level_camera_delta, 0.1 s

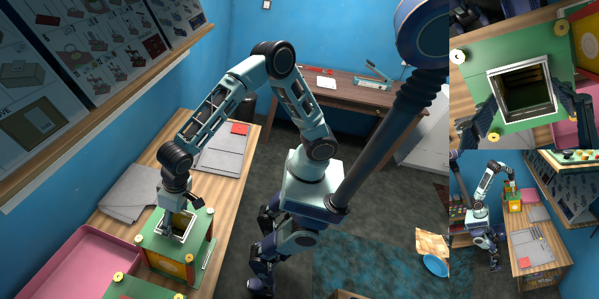R -109 678 380, -6 100 -2, -32 -4 -95, 93. Base. Camera 928, 5 68 73, 100 -7 0

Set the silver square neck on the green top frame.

R500502500499500502490 B500500500
